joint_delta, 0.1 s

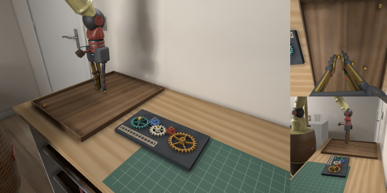R joints -7 17 31 94 1 38 -10, 577 73 932, -1 1 -100, -29 96 1, 14. Torso joints 247. Camera 316 -639 1277, 51 72 -48, 82 -57 0

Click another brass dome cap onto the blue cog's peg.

R551509490483491519456486
